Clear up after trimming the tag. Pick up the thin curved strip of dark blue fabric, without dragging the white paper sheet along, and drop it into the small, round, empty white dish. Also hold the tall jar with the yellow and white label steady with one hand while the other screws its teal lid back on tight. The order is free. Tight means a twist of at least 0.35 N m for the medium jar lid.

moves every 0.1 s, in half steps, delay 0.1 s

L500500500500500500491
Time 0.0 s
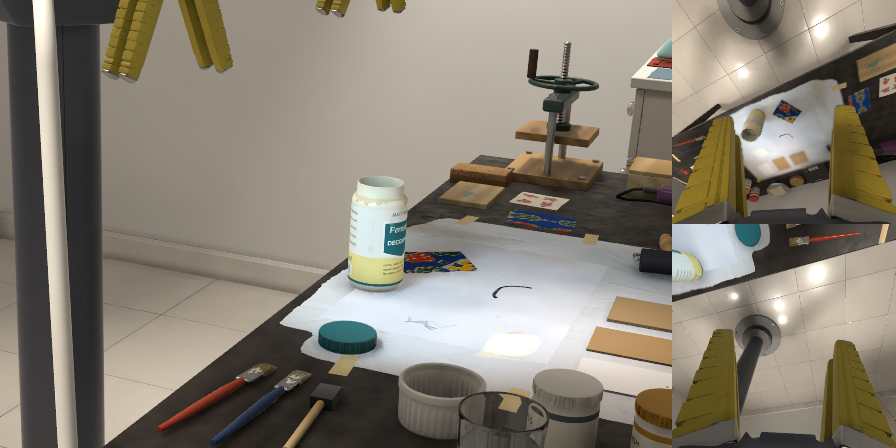C517 R457553562500600500434500425110e372493547 L514543664500600500566500575110e549496741

L512512489
L530532470500496500478
L551554449500494500500
L564568436500494500474
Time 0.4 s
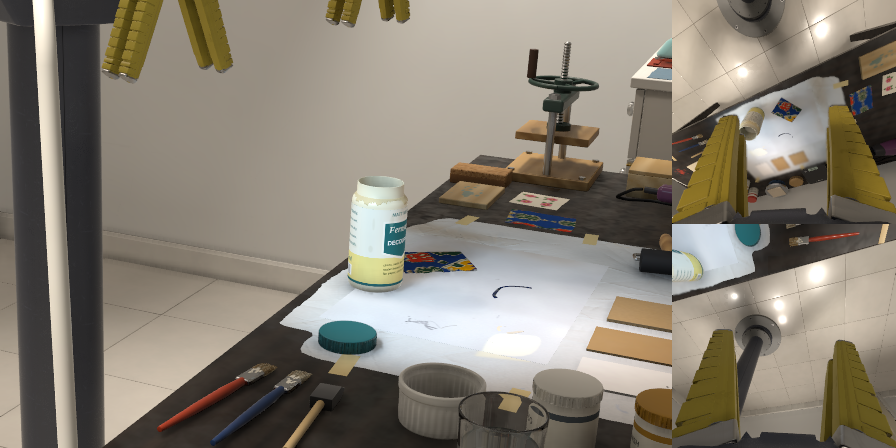C517 R457554562500600500434500425110e372493547 L517547660500600500564500577095e549497740

L572576430500494500500
L574578427500492500484
L576578425500492500500
L573576425498492499479
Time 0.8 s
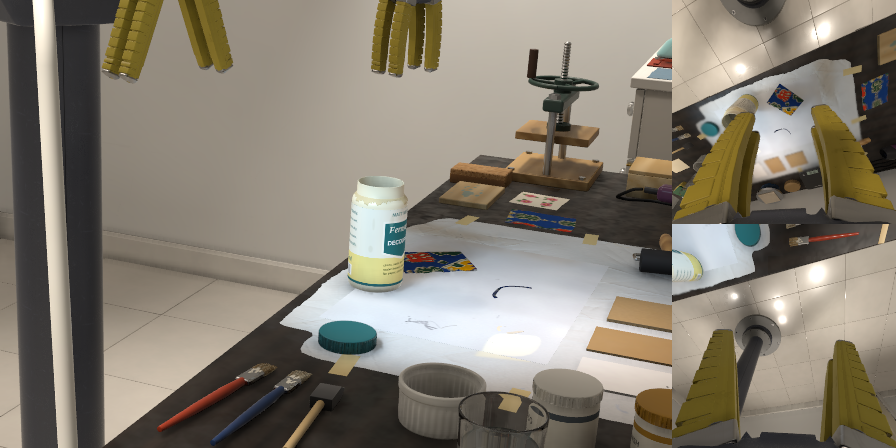C517 R457553562500600500434500425110e372493547 L532563645499600501561500580063e549504731

L574578427498492499500
L576578425498492499479e487548432
L576578425498492499500
L573578425498492499479
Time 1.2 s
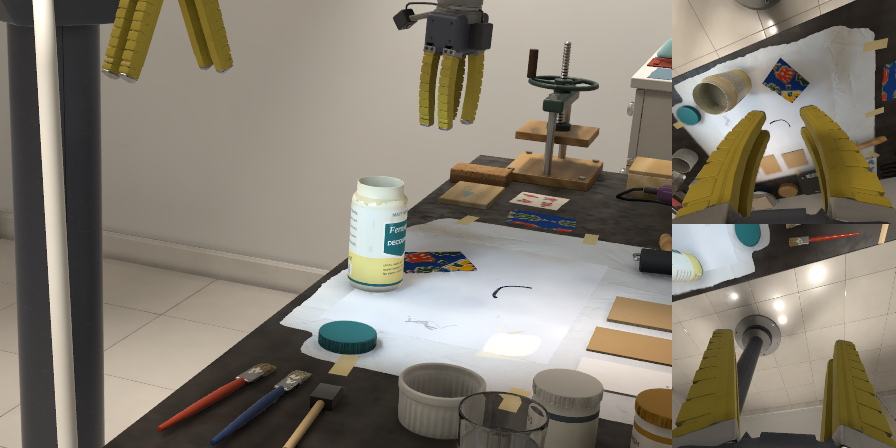C517 R457553562500600500434500425110e372493547 L547578631497600502556500583037e548512718

L573576425498492499500
L573576425498492499485
L564568436500494497500
L551552449500496497500
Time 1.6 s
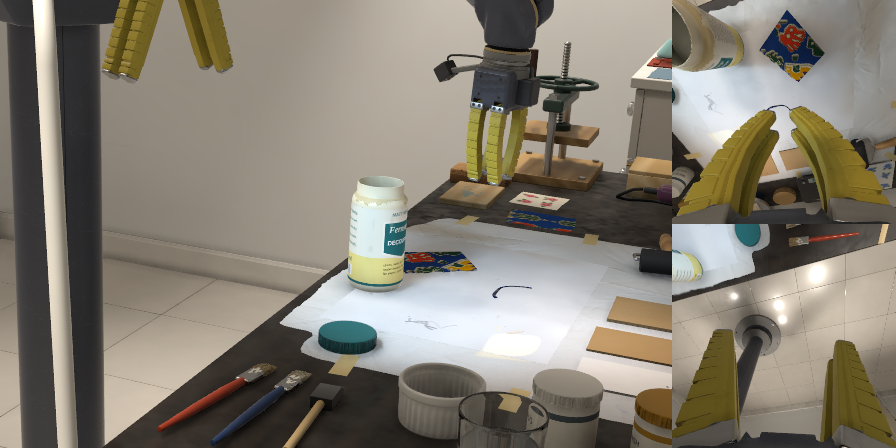C517 R457554562500600500434500425110e372493547 L562594616496600502551500586016e542520699

L531532469
L516514484497498497500
hold
hold
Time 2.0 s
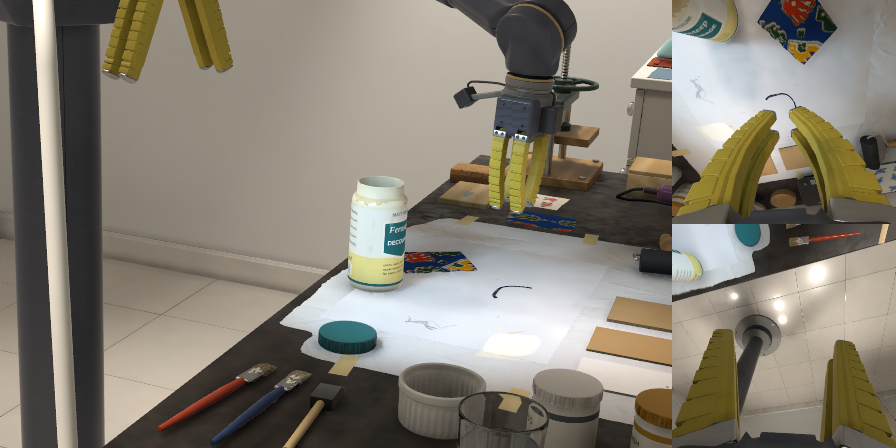C517 R457553562500600500434500425110e372493547 L568600611497600501550500587016e536524687

hold
hold
L496532499
L488566498
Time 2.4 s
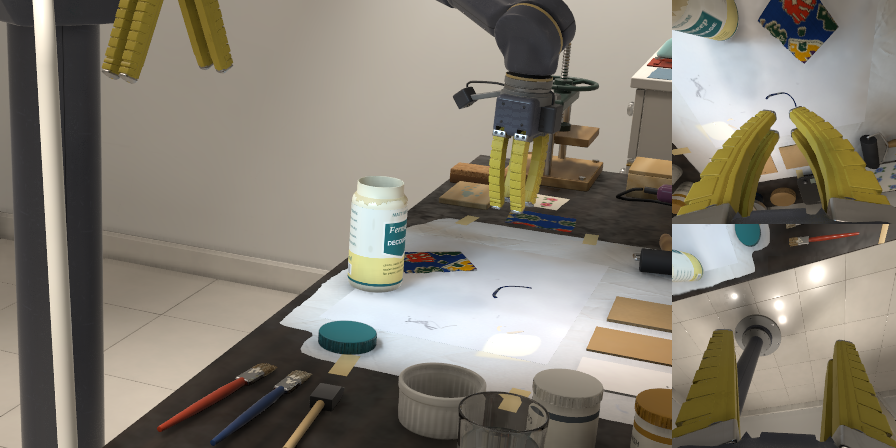C517 R457553562500600500434500425110e372493547 L568600610498600501550500587016e536524688

L480600496
L478608495500498500500
L478600498
L481576497e473550488
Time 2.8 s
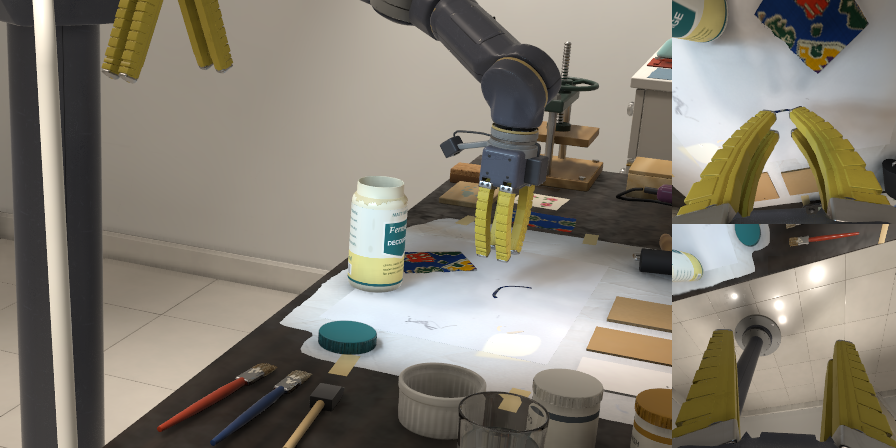C517 R457554562500600500434500425110e372493547 L564620610497600502549500587016e532534684

L488550498
L494536501
L500516500
L497506500
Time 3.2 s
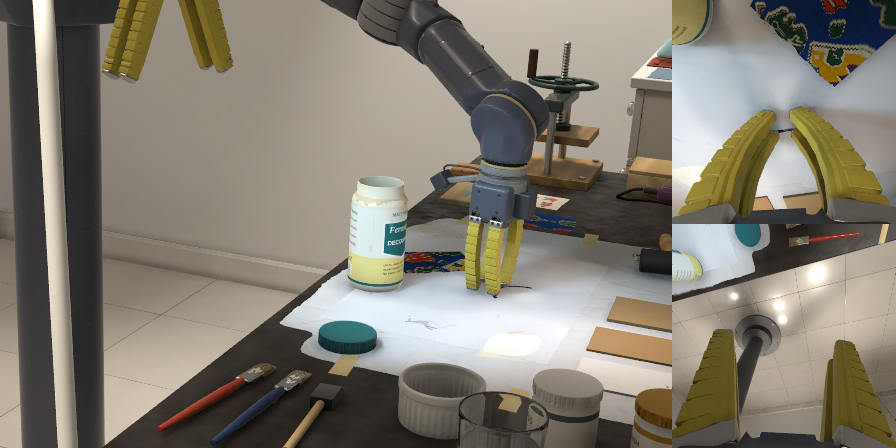C517 R457554562500600500434500425110e372493547 L562630609497600501549500587016e527542682

hold
hold
L499504502500500500492
hold
hold
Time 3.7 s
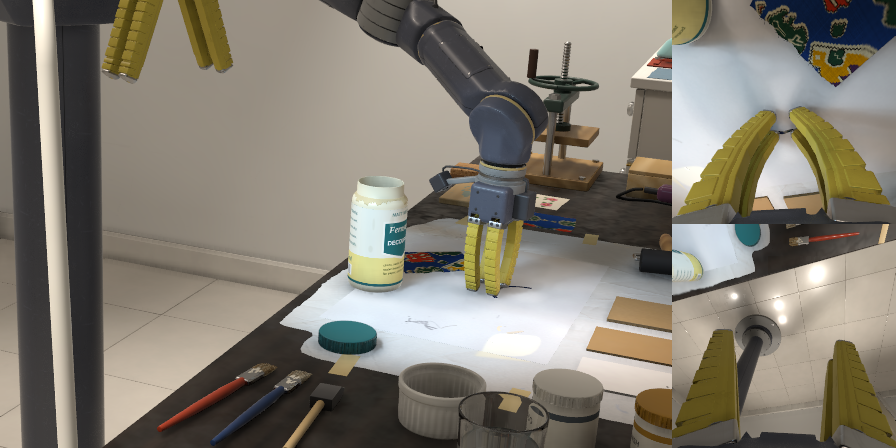C517 R457553562500600500434500425110e372493547 L562630609498600501549500587015e527542682

L500504500502500501493
L500504500
hold
hold
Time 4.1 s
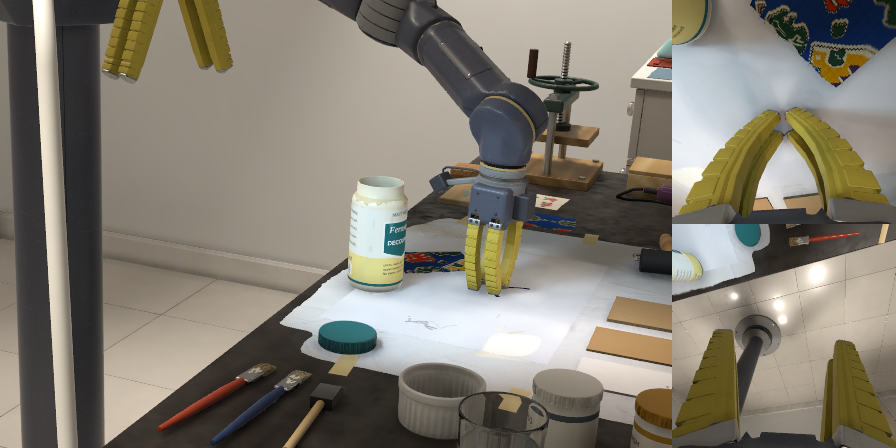C517 R456553562500600500434500425110e372493547 L562630609497600501549500587005e527542681

hold
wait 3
L500498500
L500478500
L502454501
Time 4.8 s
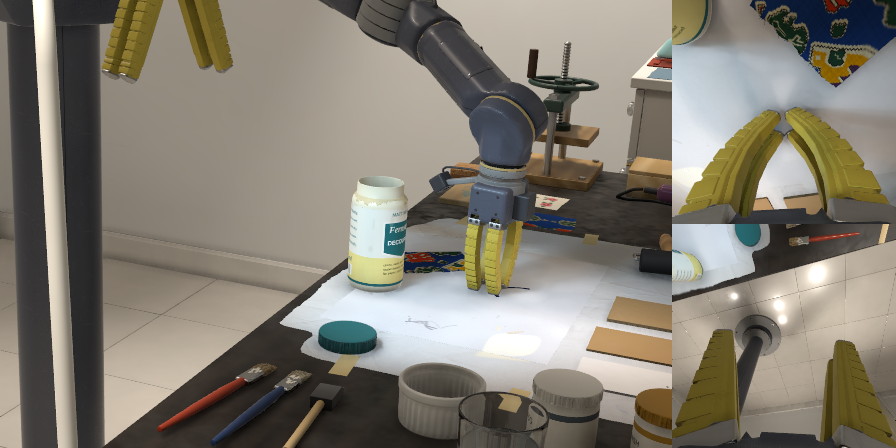C517 R457554562500600500434500425110e372493547 L562630609497600501549500587006e527542681

L507430501
L510424501500500500494
L508434499
L506456502
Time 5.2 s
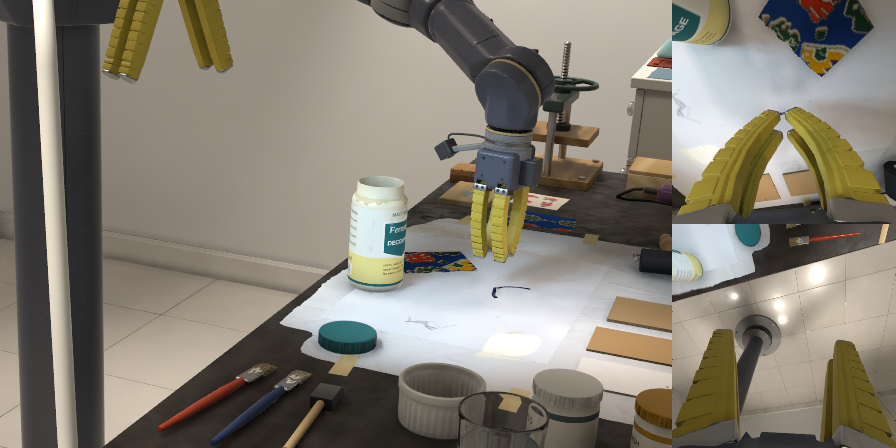C517 R457554562500600500434500425110e372493547 L563616609498600501549500587006e532535685

L504478501
hold
hold
hold
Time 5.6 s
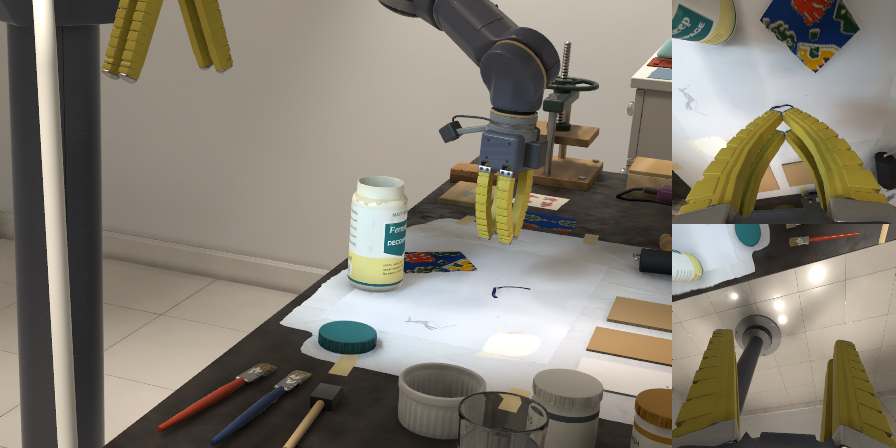C517 R456554562500600500434500425110e372493547 L564612610498600501549500587000e534531686

hold
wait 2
L500504500500500500514
L498512499
L493536499500496500500
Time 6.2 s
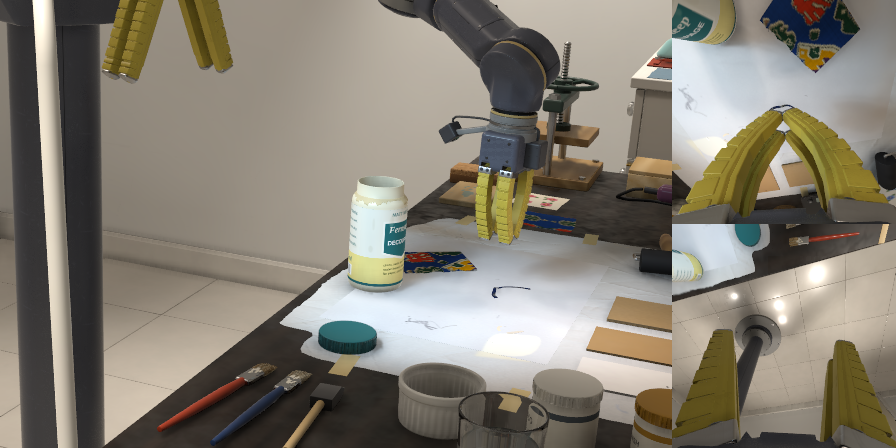C517 R457553562500600500434500425110e372493547 L564612610498600501549500587000e534532686

L487560497500494500500
L484570497500494500500
L487564497500494500500
L494548498
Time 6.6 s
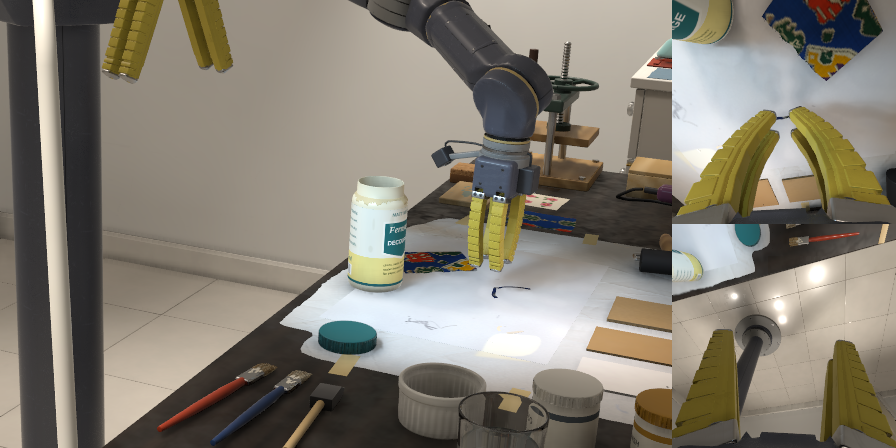C517 R457554562500600500434500425110e372493547 L562622609497600501546500589015e530538684

L497536500
L500518500
hold
L500504500500500500497
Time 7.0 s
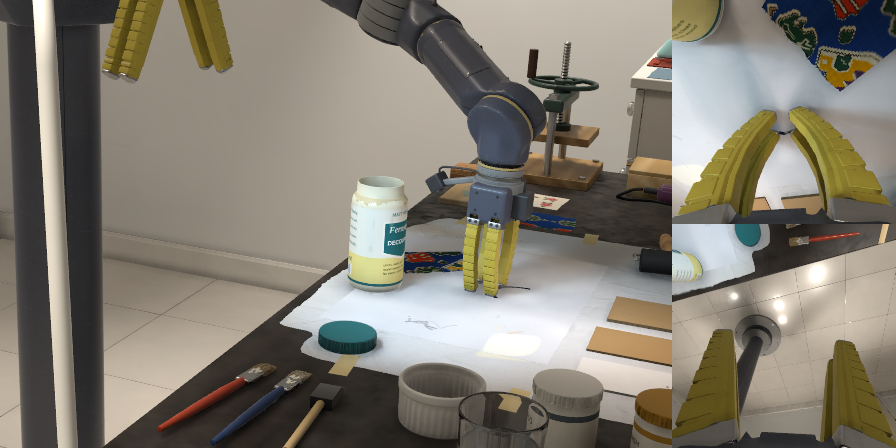C517 R457553562500600500434500425110e372493547 L561630609497600501545500589014e527542681

hold
hold
hold
hold
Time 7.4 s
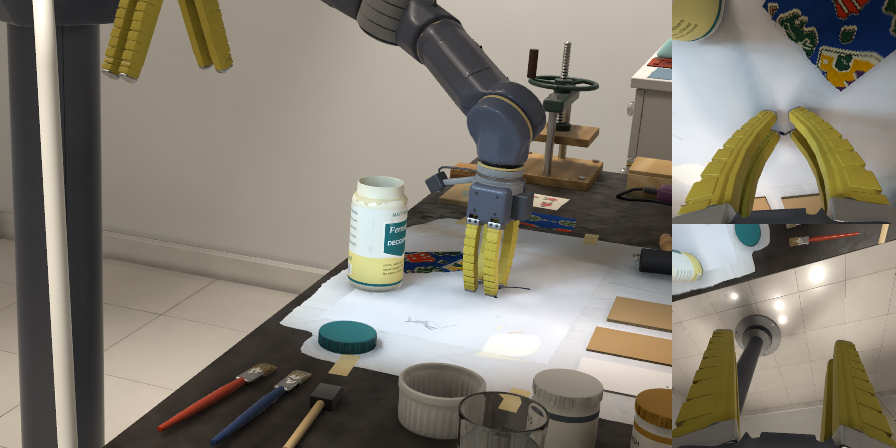C517 R456553562500600500434500425110e372493547 L561630609497600501545500589013e527542681

hold
L500504503500500500493
L502504501500500500493
hold
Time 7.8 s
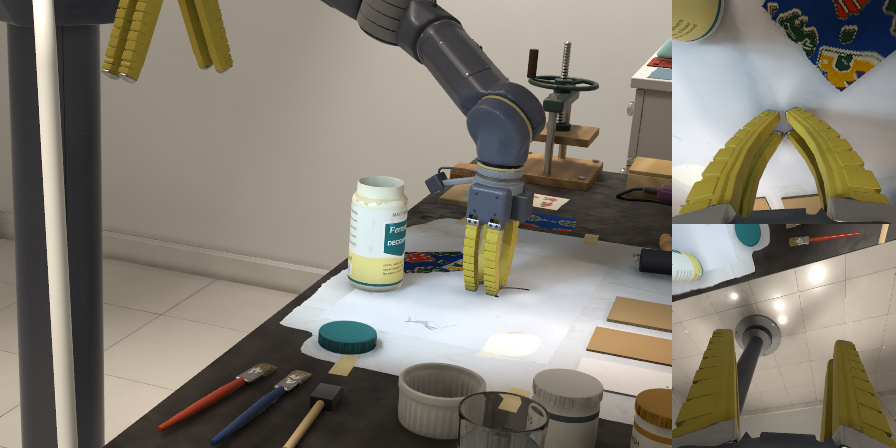C517 R457554562500600500434500425110e372493547 L561630609498600501545500589005e527542681

L500502500
hold
L500504500
hold
hold
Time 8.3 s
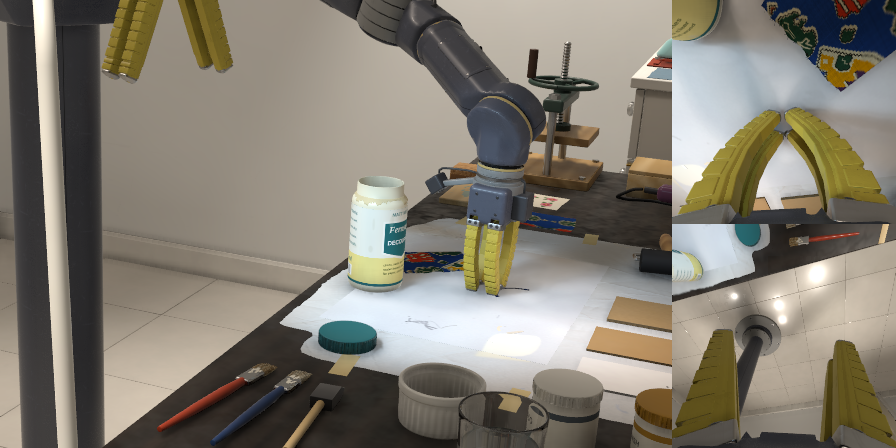C517 R456553562500600500434500425110e372493547 L561630609497600501545500590004e527542681

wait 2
L500502500
L500498500
L499484502
L500466500
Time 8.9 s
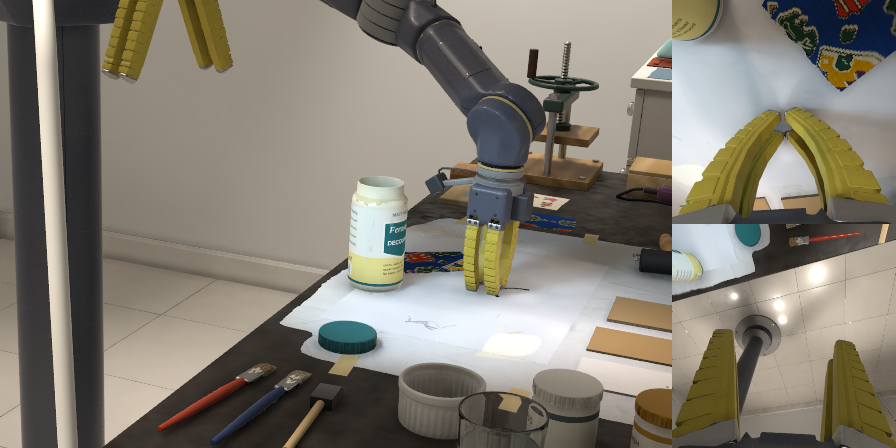C517 R457553562500600500434500425110e372493547 L561630609498600501545500589004e527542681

L500446500500500500495
L500436500
L502436501
L500444500
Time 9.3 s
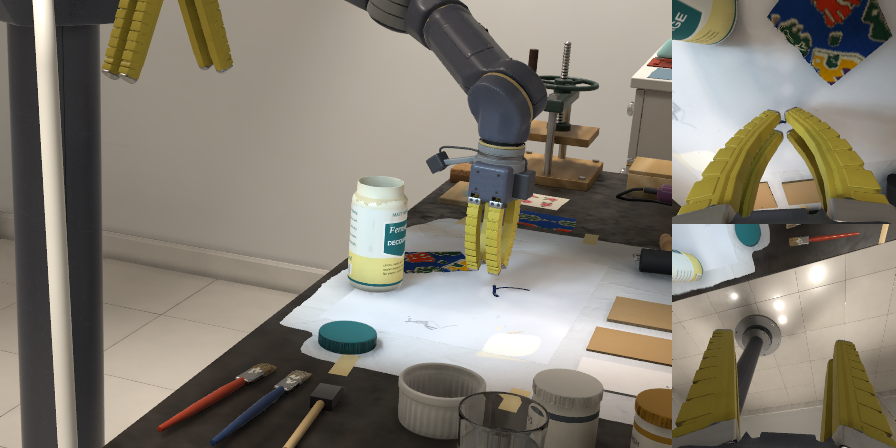C517 R457554562500600500434500425110e372493547 L561621609498600501545500589005e531536685

L500458500
L500470500
L500484500
hold
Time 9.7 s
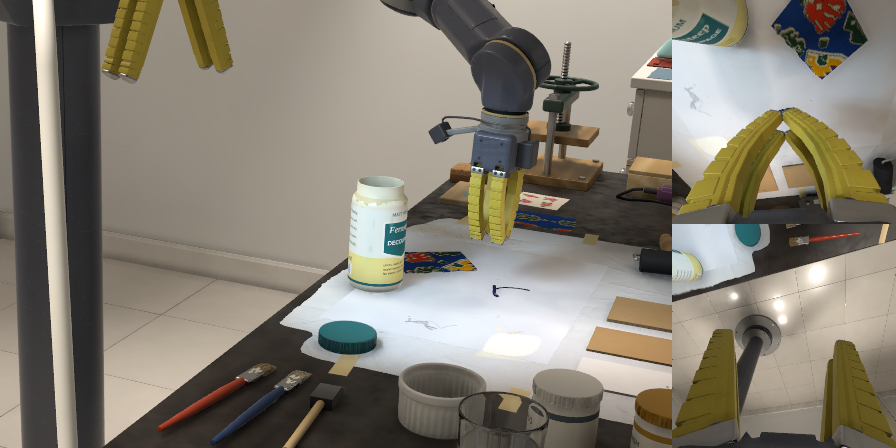C517 R457554562500600500434500425110e372493547 L561611609498600501545500589000e534531687

L500500500
hold
L500500500500490500514
L500500500501466498500
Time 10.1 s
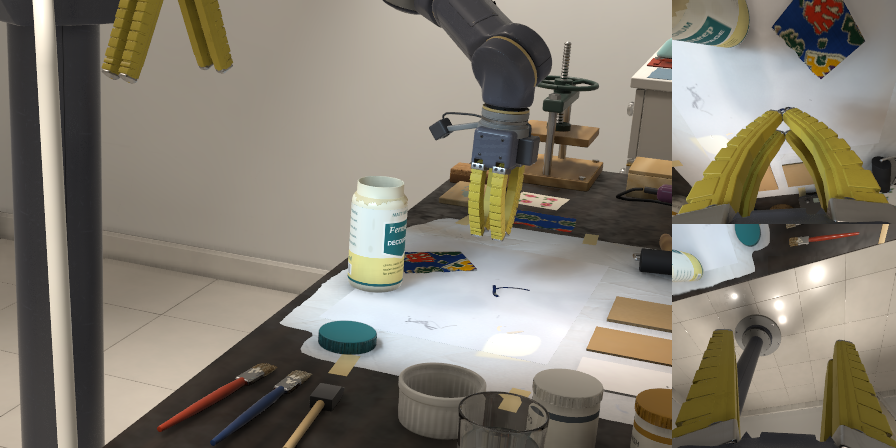C517 R457554562500600500434500425110e372493547 L561611609497600501545500589000e535530687

L500500500501440498500
L502500501503420500500
L502500501503408500500
L500500503501404498500
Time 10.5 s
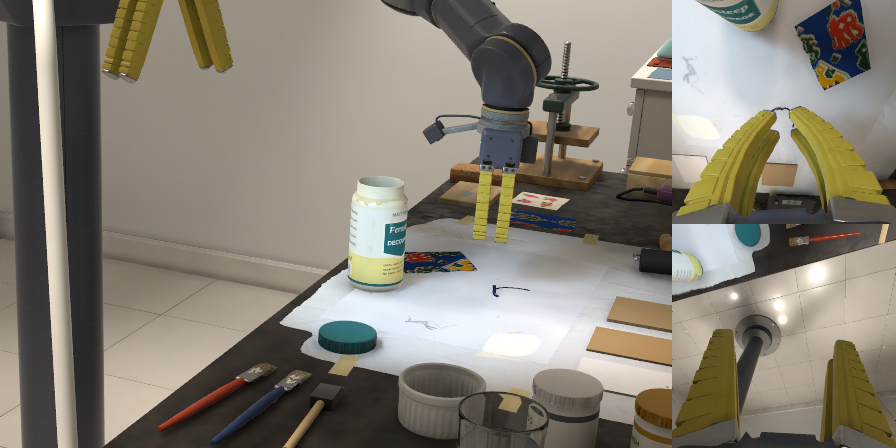C517 R457553562500600500434500425110e372493547 L561611609498600501509499600015e534531687

L500500503503402497500
L503500503503404497500e496516505
L500502500501404498500e494520501
L500504503501404498500e495518503
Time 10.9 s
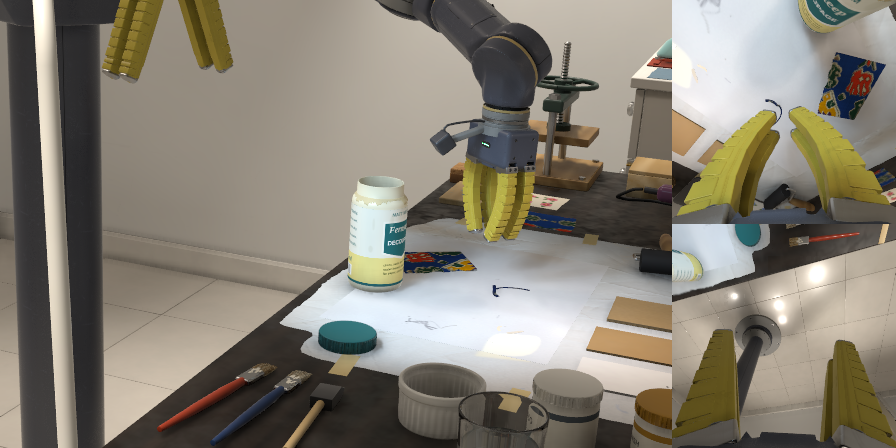C517 R457553562500600500434500425110e372493547 L561610609498600502444498583015e534533688

L502508504503402497500e494518501
L502514501503404497500
L500522503503402497500
L503528503501402498500
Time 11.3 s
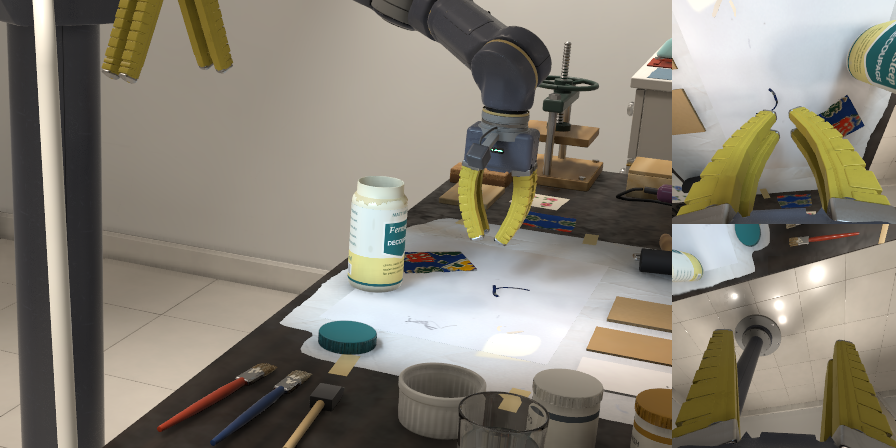C517 R456554562500600500434500425110e372493547 L562612610499600502404498529015e533537688

L502532501503404497500
L500536503503406497500
L500530500501416496500
L502524504500434497500
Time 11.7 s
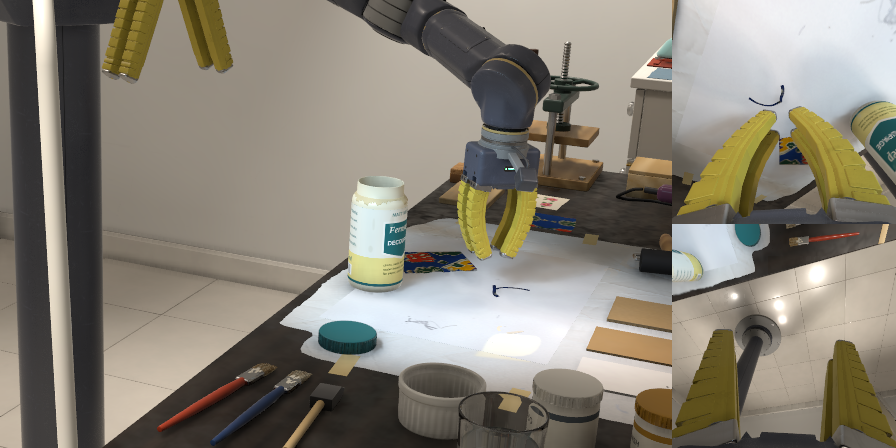C517 R457554562500600500434500425110e372493547 L562618610498600503408500461015e530543686

L500514500500456497500
hold
L498502499500494500500
hold
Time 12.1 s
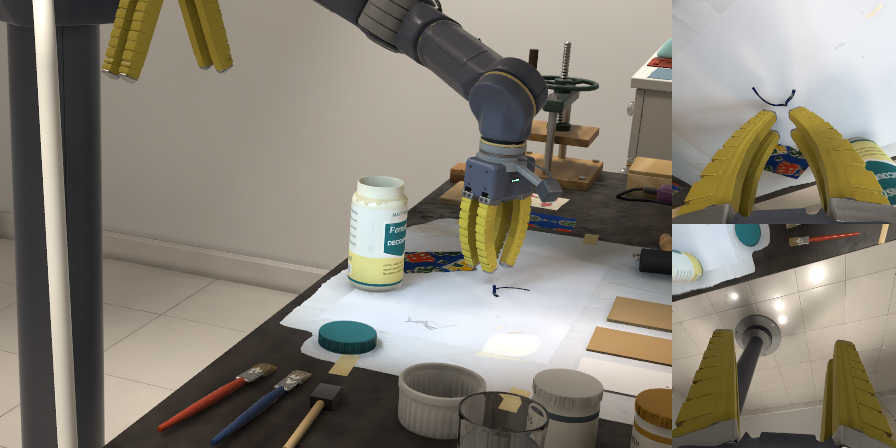C517 R457553562500600500434500425110e372493547 L562622611499600503426501433015e528546686

hold
L502514501
L500528503
L500534503
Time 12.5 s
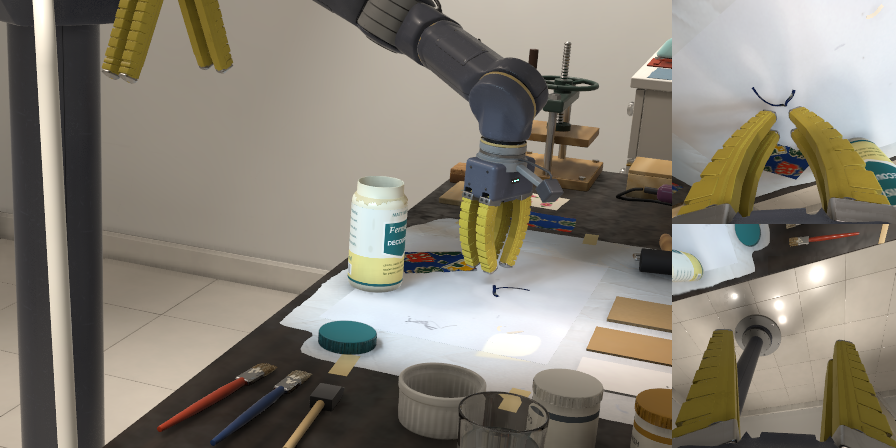C517 R457553562500600500434500425110e372493547 L562623611499600503426501432015e528546686

L502526501
L502522501
L500520500
L499512502
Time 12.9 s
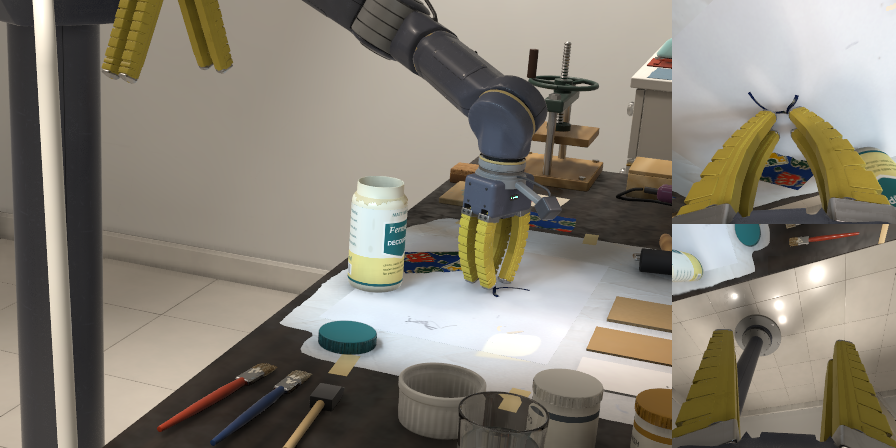C517 R457554562500600500434500425110e372493547 L562629611499600503426501432015e526548685

hold
hold
L500502500
L500502500500500500494
L498502499
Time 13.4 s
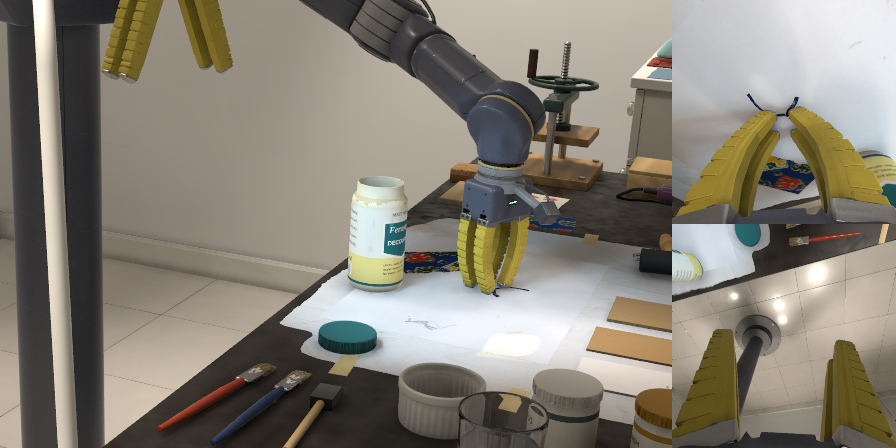C517 R456553562500600500434500425110e372493547 L562630611499600502426501432015e526549684

L497502497500500500494
hold
L498502499500500500496
L498502499
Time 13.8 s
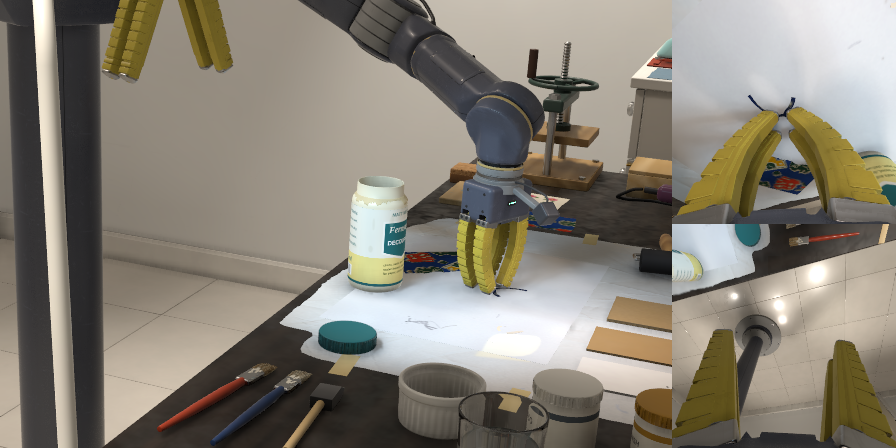C517 R457554562500600500434500425110e372493547 L562630611499600502426501432009e525549684

L497502497
L497502497
hold
hold
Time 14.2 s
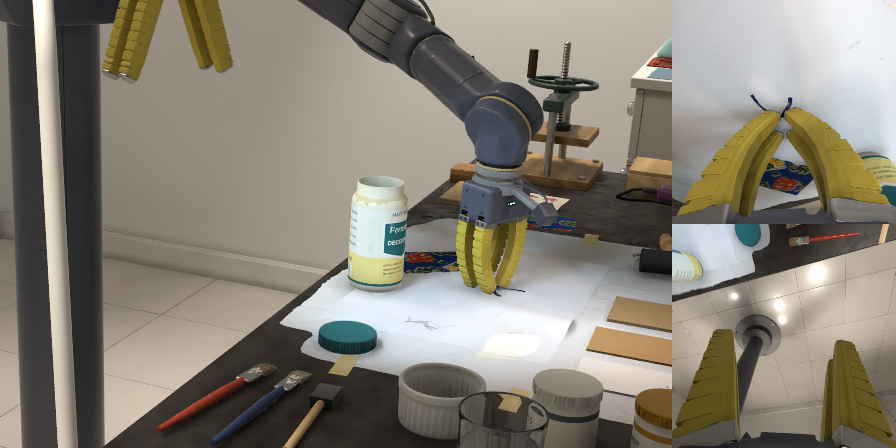C517 R457553562500600500434500425110e372493547 L561630611499600502427501432004e525549684

hold
L498502499
L497504497
hold
hold
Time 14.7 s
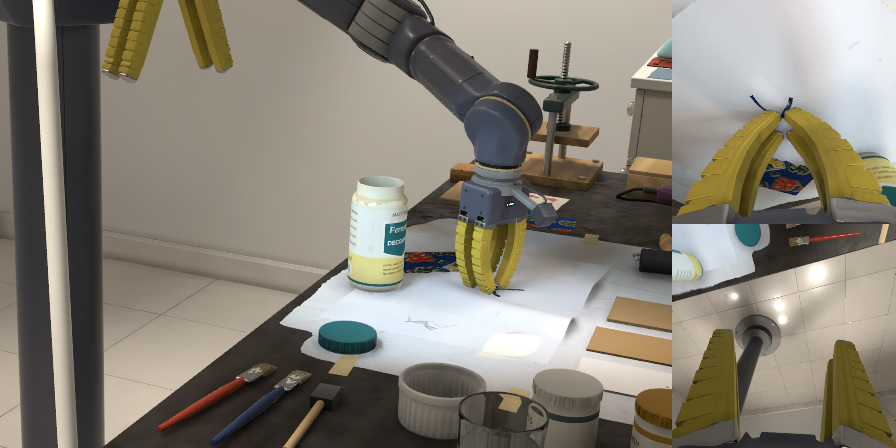C517 R457553562500600500434500425110e372493547 L561630610499600502427501432004e525549684

hold
hold
hold
hold
L502502501
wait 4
L500502500
L500500500
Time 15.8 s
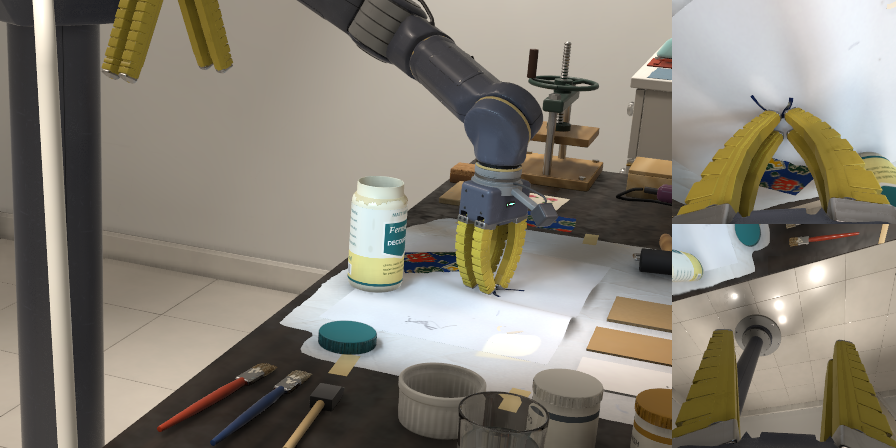C517 R456553562500600500434500425110e372493547 L561630610499600502426501432004e525549684

hold
hold
L500498500
L500496500
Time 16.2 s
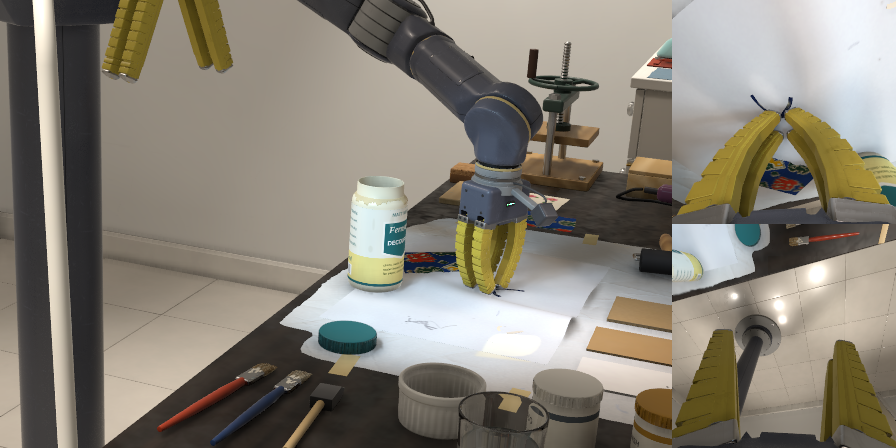C517 R457553562500600500434500425110e372493547 L561630610499600502426501432004e525549684

L500494500
L500492500
L500494500500500500495
hold
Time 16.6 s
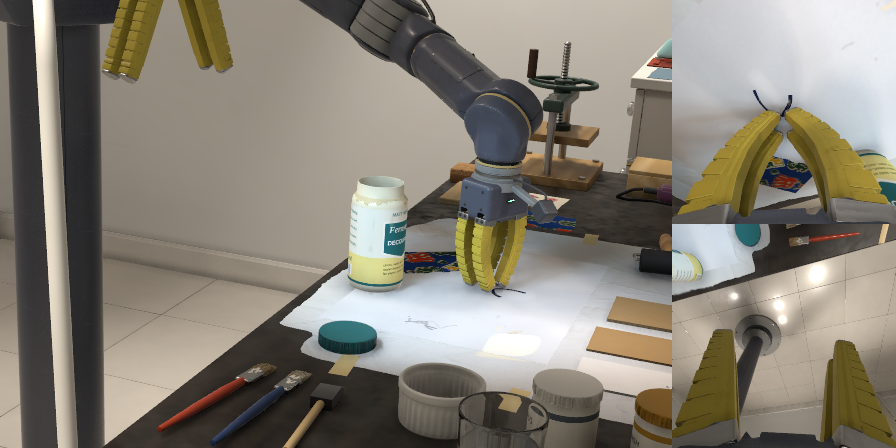C517 R457554562500600500434500425110e372493547 L561629610499600502426501432005e526549684

hold
hold
hold
hold
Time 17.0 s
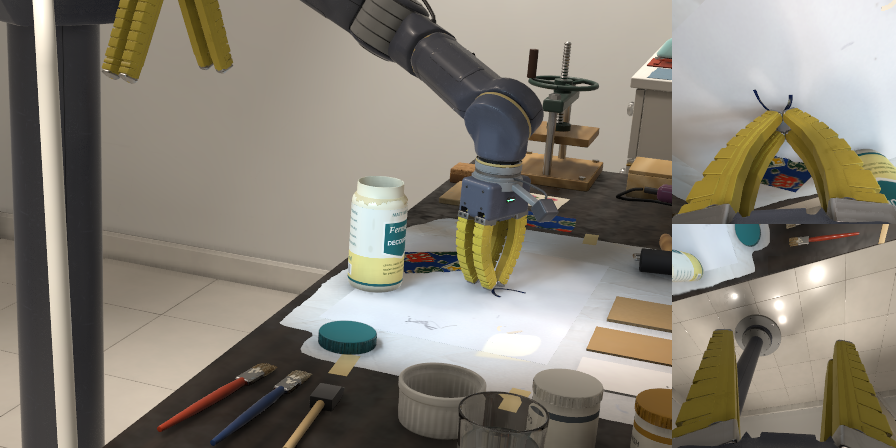C517 R457554562500600500434500425110e372493547 L561629610499600502426501432000e526549684

hold
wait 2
L500492500500500500518
L500484500
L500472500
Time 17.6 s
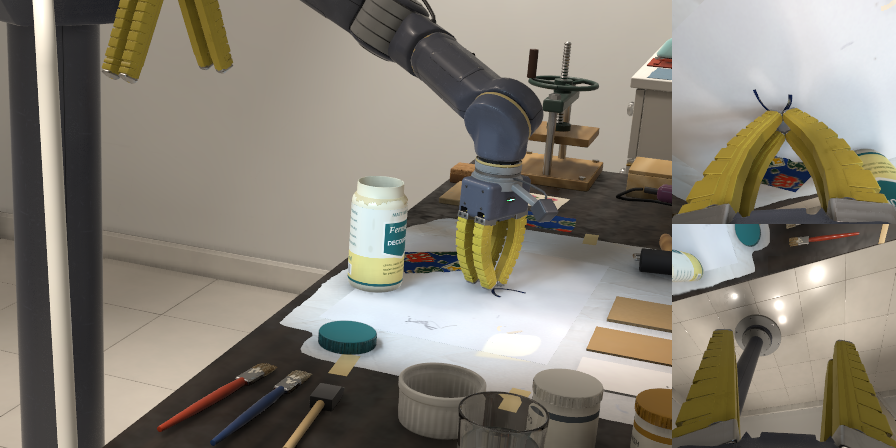C517 R457554562500600500434500425110e372493547 L561628610499600502426501432000e526548685

L500468500
L502476501
hold
hold
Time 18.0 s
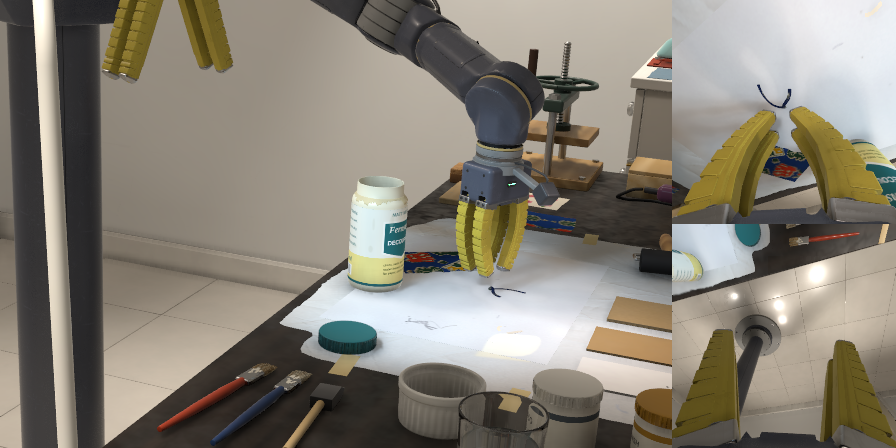C517 R457553562500600500434500425110e372493547 L561623610499600502426501432019e528546686

hold
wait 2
L498508499500500500488
L498516499
L498514499
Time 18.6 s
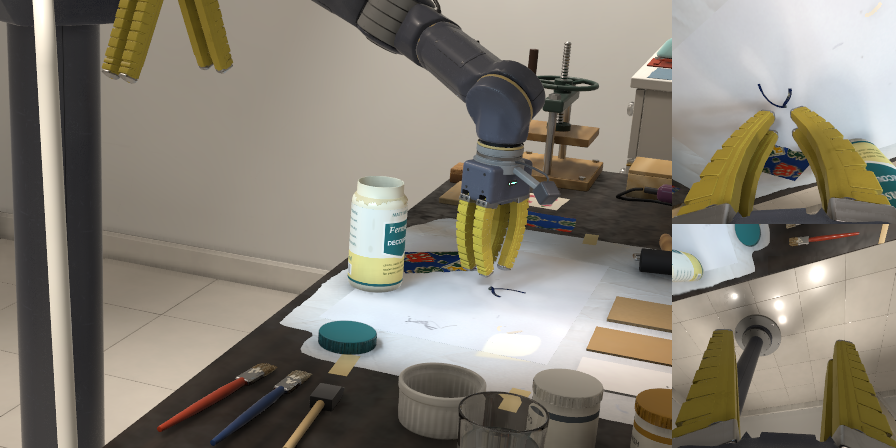C517 R457553562500600500434500425110e372493547 L561623610499600502426501432019e528546686

L500506500
L497512500
L496524499
L496526499
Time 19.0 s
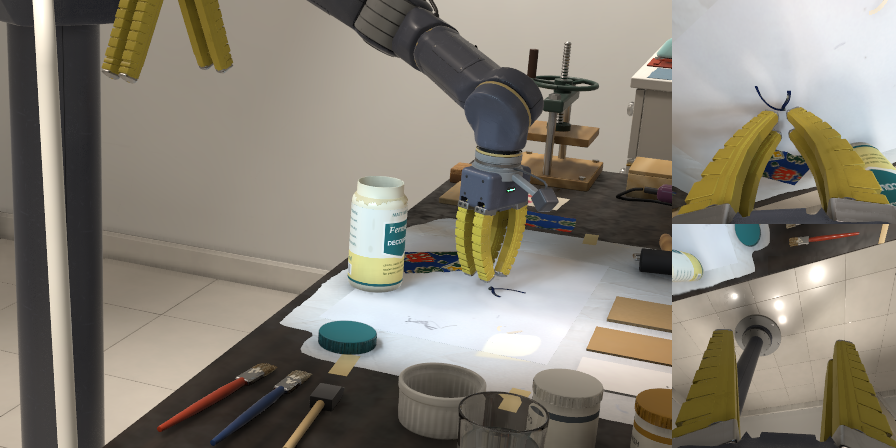C517 R457553562500600500434500425110e372493547 L561626610499600502426501432005e527547685

L497518500
L497512500
L498508499
hold
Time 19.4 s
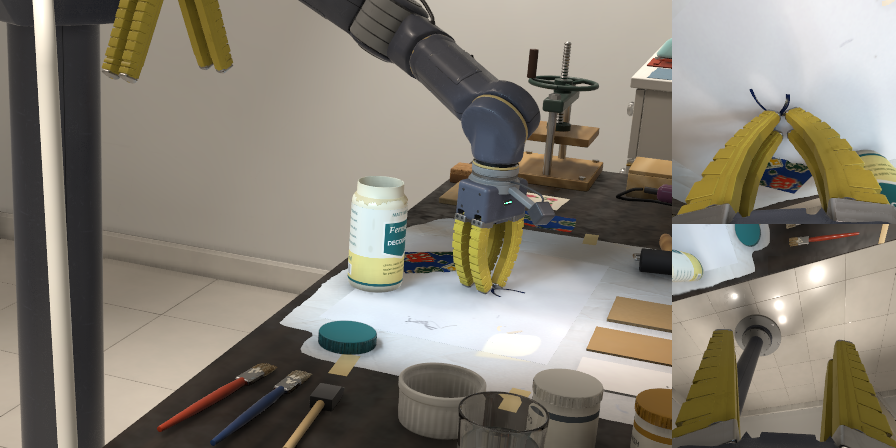C517 R457553562500600500434500425110e372493547 L560630610499600502426501432005e525549684

hold
hold
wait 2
L503500503502500501505
L505500504
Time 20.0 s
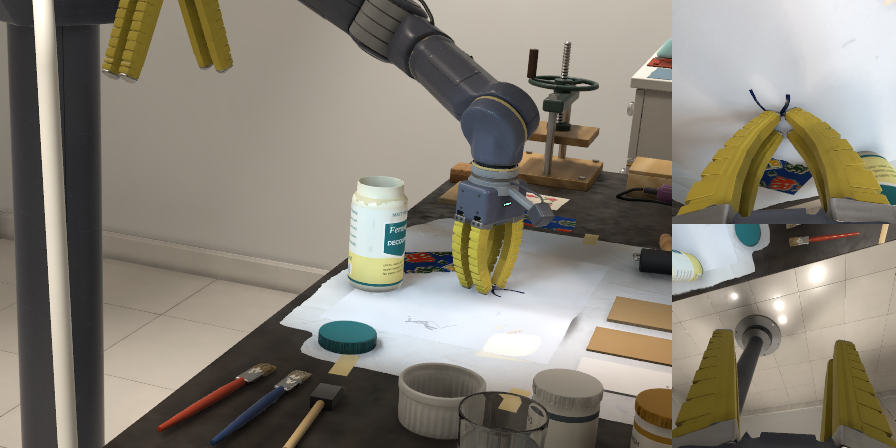C517 R457553562500600500434500425110e372493547 L560630610499600502426501432005e525549684

hold
L502500501500500500511
L503500503
L505500504
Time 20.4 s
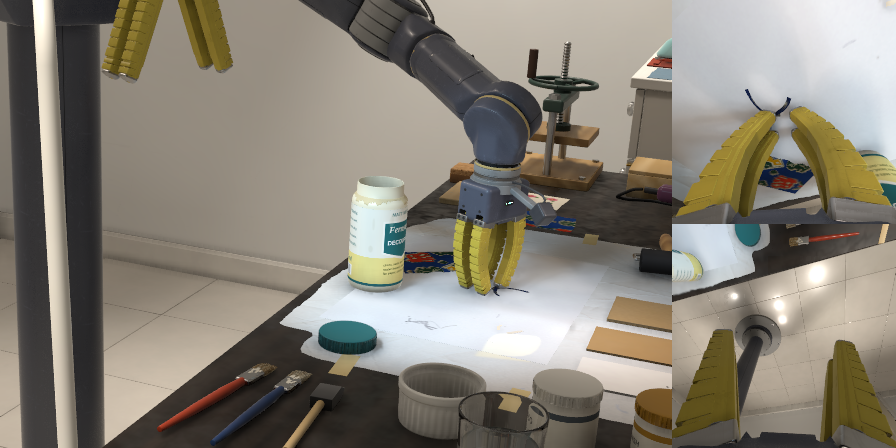C517 R457553562500600500434500425110e372493547 L561630610499600503426501432017e525549684

hold
L503500503500500500505
L502500504
L503500505
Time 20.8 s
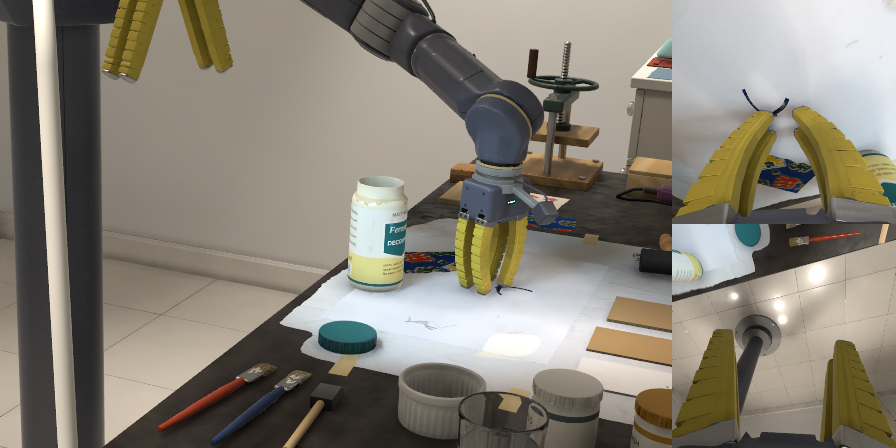C517 R457554562500600500434500425110e372493547 L561629611499600503426501432024e526549684

hold
L502500501500500500505
L502500501
L503500503
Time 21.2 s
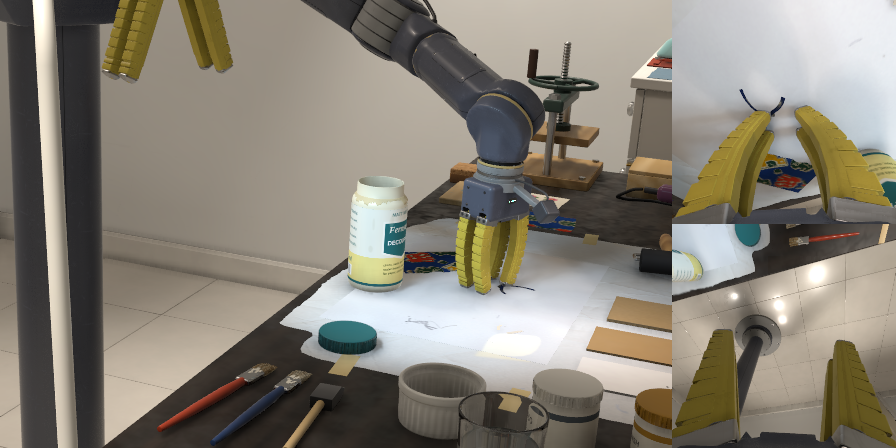C517 R457554562500600500434500425110e372493547 L562629612499600503426501432030e526549685

L503500503
L503500503500500500504
L503500503
L503500503
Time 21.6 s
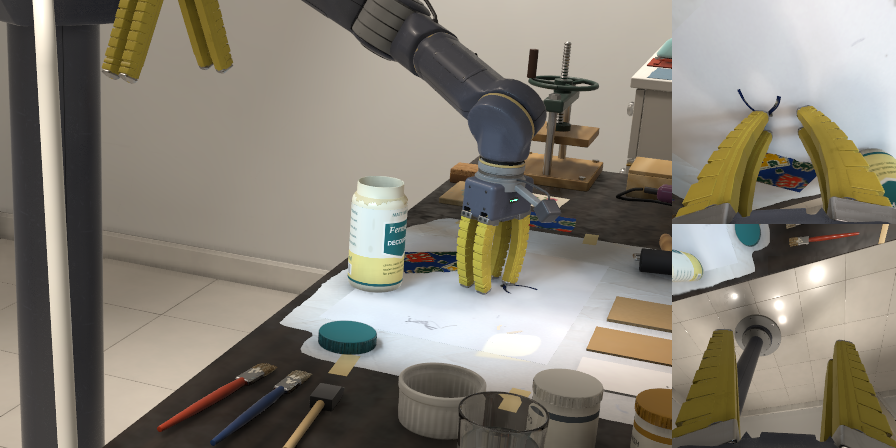C517 R457553562500600500434500425110e372493547 L562629612499600502426501432035e526549686

L503500503
hold
hold
hold
L500494500
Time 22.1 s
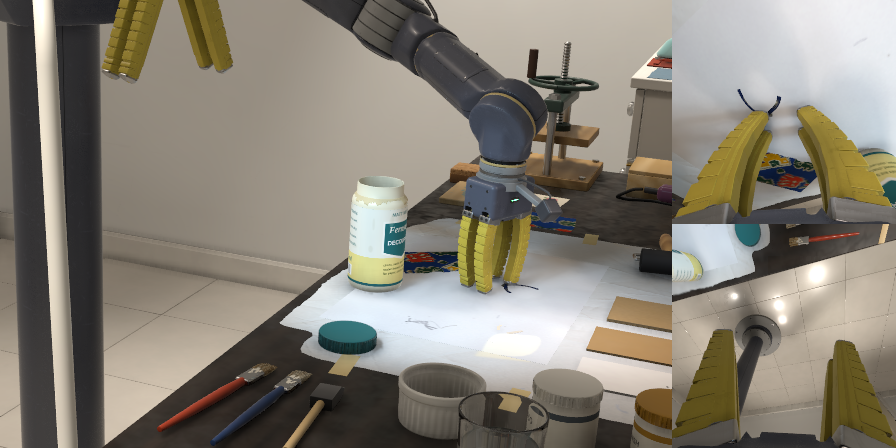C517 R457554562500600500434500425110e372493547 L563629612499600502426501432035e527548686

L502488501500500500464
L513486506500498500500
L525490511499494502500
L529496512499492502500
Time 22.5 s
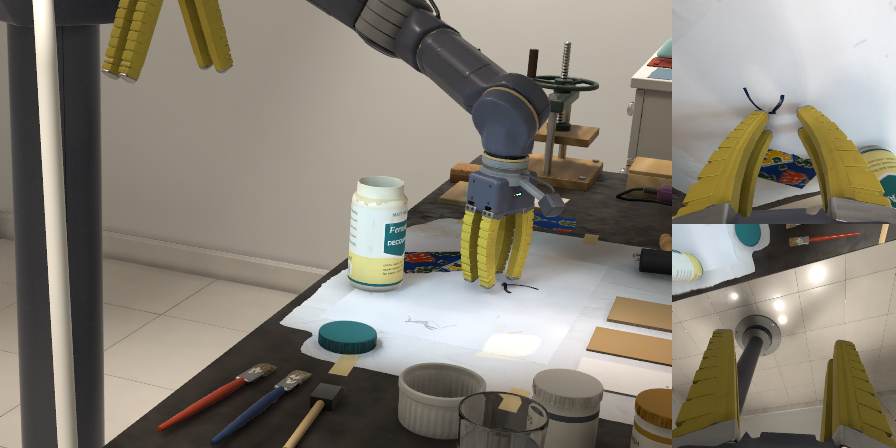C517 R457553562500600500434500425110e372493547 L564627613499600502427501432032e528547687

L524502509
L513506506500498500500
L506508502
L500510500
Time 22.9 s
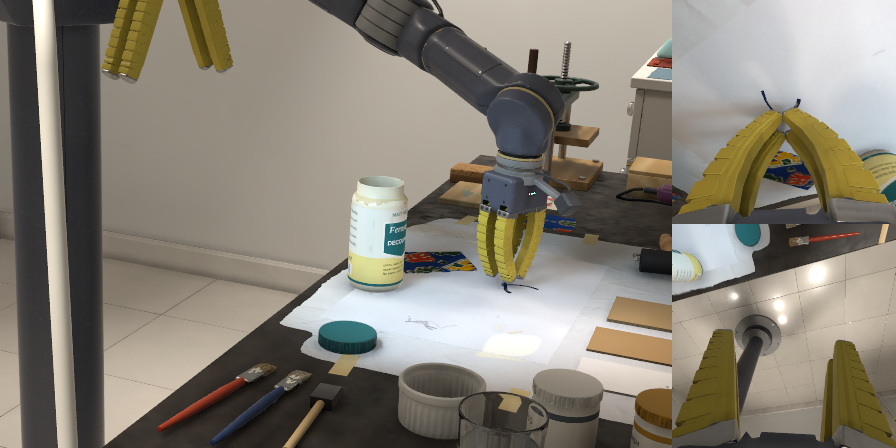C517 R457554562500600500434500425110e372493547 L569628615498600502429500429000e528547686

L498510499
L500510500
L500510500
L500508500
